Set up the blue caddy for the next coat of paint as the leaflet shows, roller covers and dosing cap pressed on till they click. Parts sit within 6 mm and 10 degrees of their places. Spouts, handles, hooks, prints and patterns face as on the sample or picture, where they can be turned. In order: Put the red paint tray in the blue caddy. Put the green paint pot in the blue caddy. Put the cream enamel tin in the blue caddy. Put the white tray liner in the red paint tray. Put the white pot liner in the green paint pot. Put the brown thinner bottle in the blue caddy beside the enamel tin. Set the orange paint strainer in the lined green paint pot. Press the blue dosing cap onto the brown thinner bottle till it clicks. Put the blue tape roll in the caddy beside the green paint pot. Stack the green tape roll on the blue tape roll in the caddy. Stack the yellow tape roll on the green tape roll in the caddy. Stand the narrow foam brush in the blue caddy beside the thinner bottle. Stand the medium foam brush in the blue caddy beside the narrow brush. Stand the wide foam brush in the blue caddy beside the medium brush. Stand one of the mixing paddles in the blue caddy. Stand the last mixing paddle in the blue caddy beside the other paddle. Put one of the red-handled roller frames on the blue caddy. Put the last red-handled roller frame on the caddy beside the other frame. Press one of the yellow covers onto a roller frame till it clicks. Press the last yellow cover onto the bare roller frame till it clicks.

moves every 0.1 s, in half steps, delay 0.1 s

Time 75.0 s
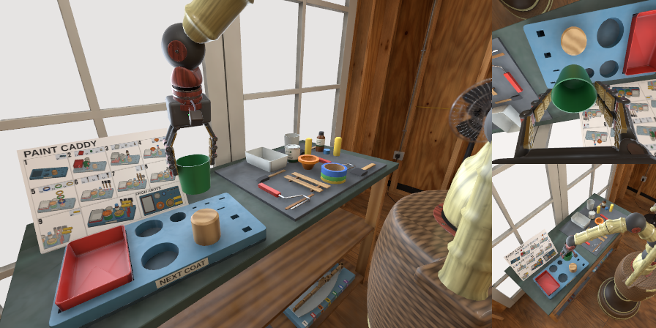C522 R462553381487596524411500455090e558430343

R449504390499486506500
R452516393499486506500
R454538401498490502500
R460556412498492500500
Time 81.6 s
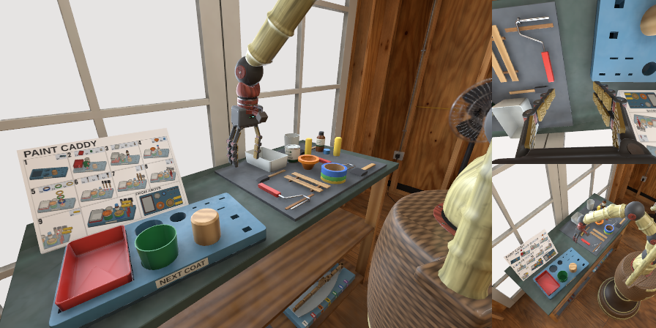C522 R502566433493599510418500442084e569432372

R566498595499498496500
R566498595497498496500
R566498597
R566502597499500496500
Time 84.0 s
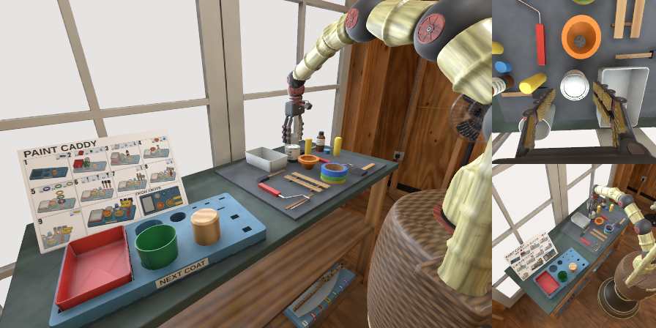C522 R557576517499600500421500438084e586467422

hold
hold
R501496496
hold
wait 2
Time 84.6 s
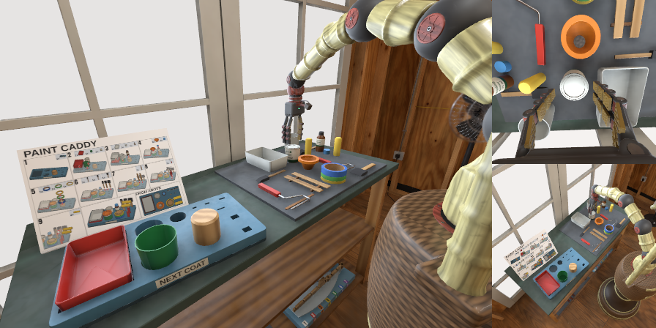C522 R557576516499600500421500438084e586467422

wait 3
R502510498
R502524498
R502542498
R502548500
R502542498
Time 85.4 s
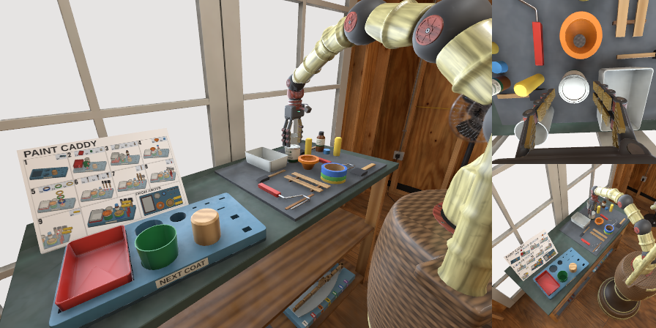C522 R557582517500600500421500438084e585471424

R502528498
R502510498
hold
hold
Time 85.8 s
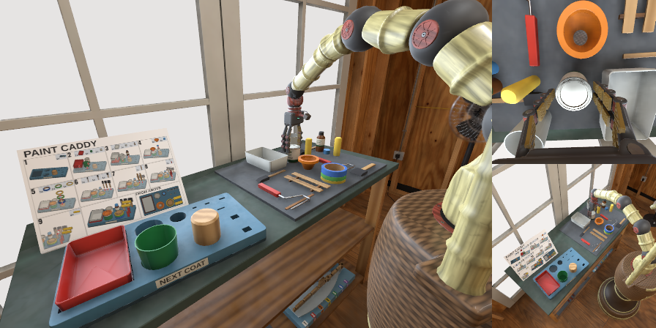C522 R556588517500600500421500438084e585473425

R504496499500500500481
hold
hold
hold
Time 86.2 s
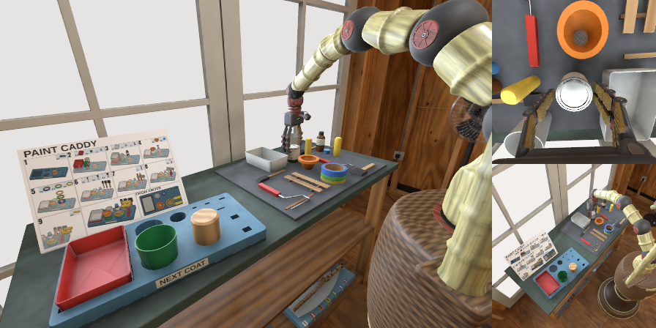C522 R557588517500600500421500438084e585473425

hold
hold
hold
hold
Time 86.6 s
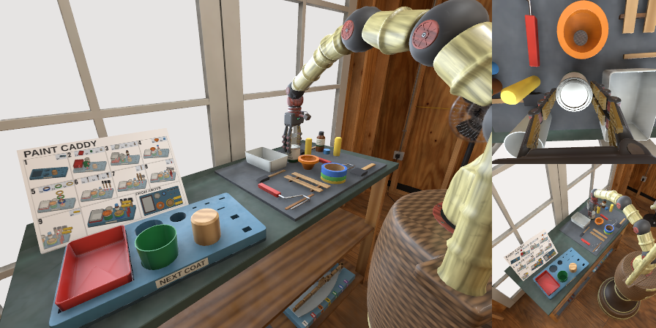C522 R557588517500600500421500438072e585473425

hold
R502496498500500500492
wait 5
R502482498
R502462498
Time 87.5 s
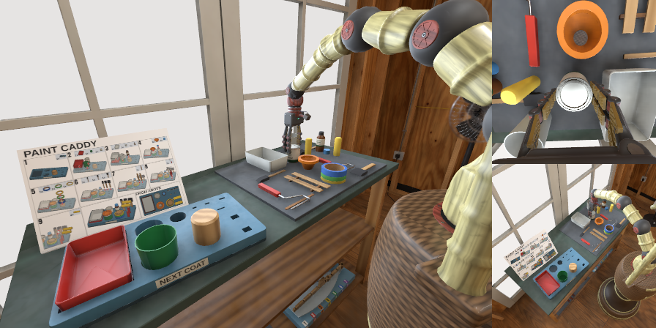C522 R557588517500600500421500438071e585473425

R499426496
R496400489
R480388471500502500500
R462400451
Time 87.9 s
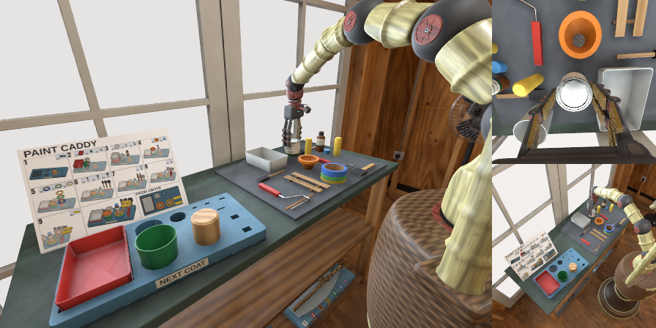C522 R556577516500600500421500438071e585466422

R439426431500502500500
R427452419500502500500
R421474412
R421486412498502500500
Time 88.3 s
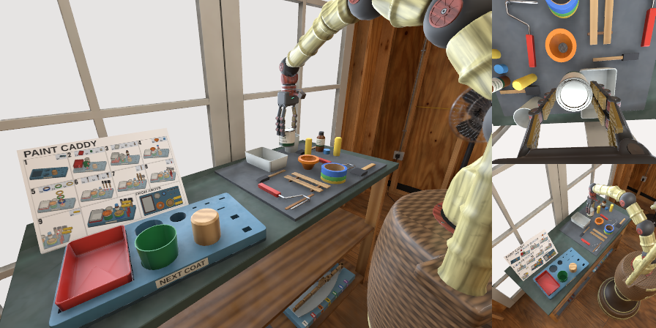C522 R543562502500600501420501440071e580452409

R423494411498502500500
R423494411
R423494409
R423492409498502500500
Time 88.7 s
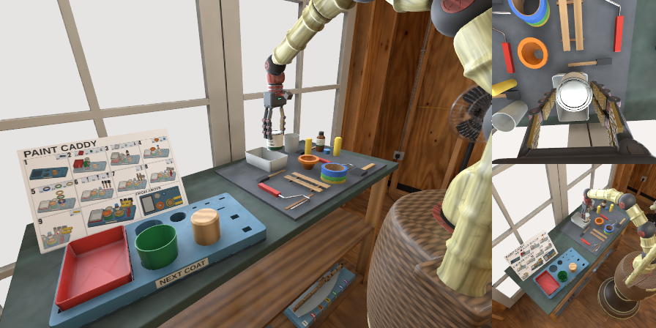C522 R527562484501600500420501440071e573446399

R423492409
R423494409
R421494410500502502500
R421494410
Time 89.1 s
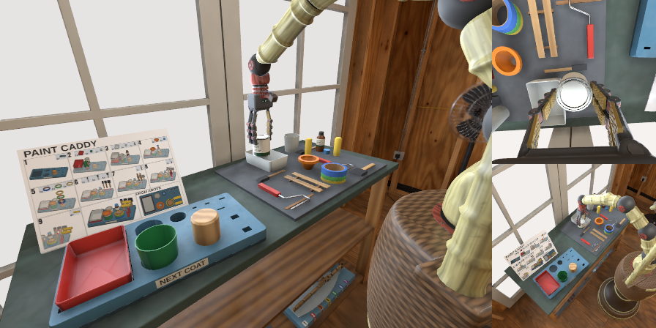C522 R510561467501600500419501441071e566443390

R423494409
R423494409498502500500
R423494411
R421494412
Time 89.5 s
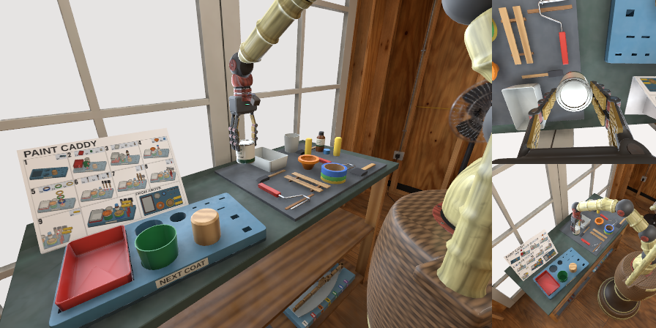C522 R496561451501600501418501442071e561442384

R421496410498502502500
R423498409
R423500409
R423504411500502500500
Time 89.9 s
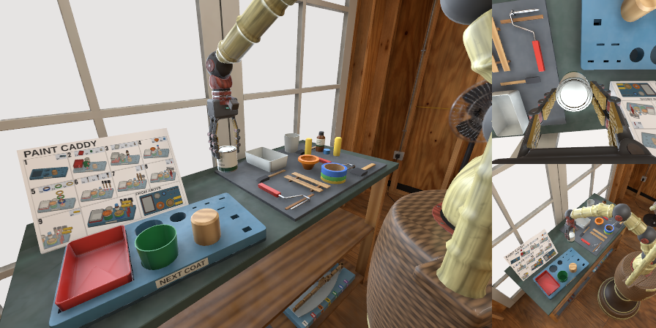C522 R478562431501600500417501444071e552443375

R423508411
R423512411
R423514411498502502500
R425516411
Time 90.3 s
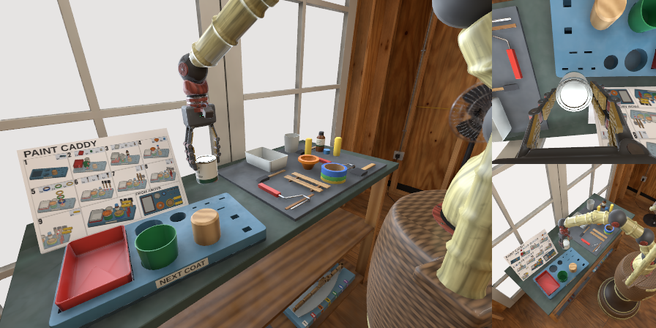C522 R462565414502600500417501444071e542447368

R425520413
R425524413
R425526413500502502500
R426526415
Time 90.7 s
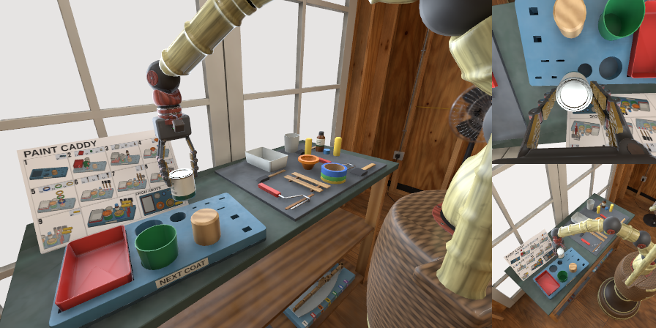C522 R448569399501600500416501445071e535452363

R431524420
R441520430
R457514447498502502500
R473506467
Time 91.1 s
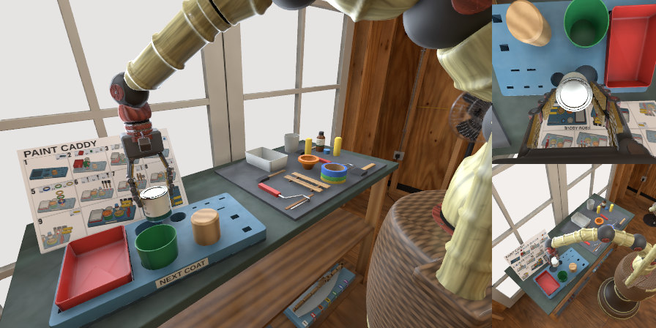C522 R433576383501600500416501446071e525461356

R486500482
R496496491
R499494494
hold
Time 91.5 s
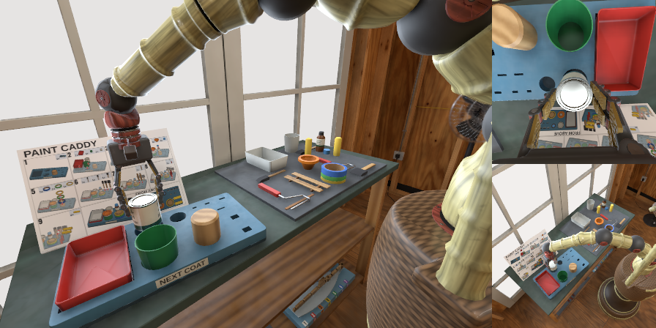C522 R429578378500600500415500447071e522464354

hold
R504494499
Re484512503
hold
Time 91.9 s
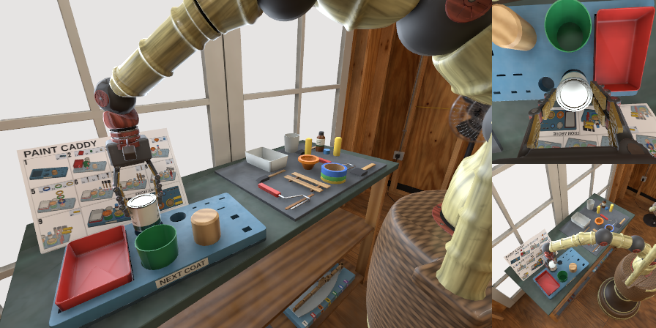C522 R428578378500600500415500447071e522464354

hold
hold
hold
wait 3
R504502497
